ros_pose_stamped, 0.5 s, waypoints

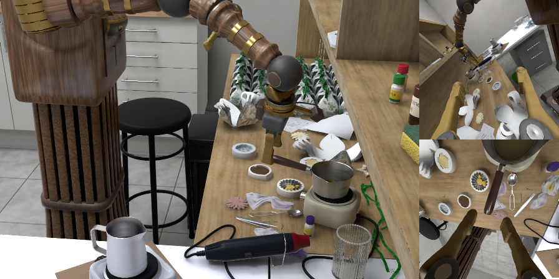R 582 -338 152, -7 27 -96, -28 -93 -24, 48. L 436 175 259, -5 -99 -16, -92 11 -38, 100. Camera 541 -1435 704, -8 90 -44, 100 9 1
right_pose: {position: {x: 0.5824, y: -0.3385, z: 0.1521}, orientation: {x: -0.981, y: 0.136, z: 0.053, w: 0.131}}
right_gripper: {position: 0.0482}
left_pose: {position: {x: 0.4356, y: 0.1752, z: 0.2594}, orientation: {x: 0.406, y: -0.644, z: 0.531, w: 0.371}}
left_gripper: {position: 0.1000}

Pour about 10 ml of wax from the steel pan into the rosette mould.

right_pose: {position: {x: 0.5958, y: -0.3319, z: 0.1244}, orientation: {x: -0.979, y: 0.144, z: 0.055, w: 0.131}}
left_pose: {position: {x: 0.4356, y: 0.1751, z: 0.2594}, orientation: {x: 0.407, y: -0.644, z: 0.531, w: 0.371}}
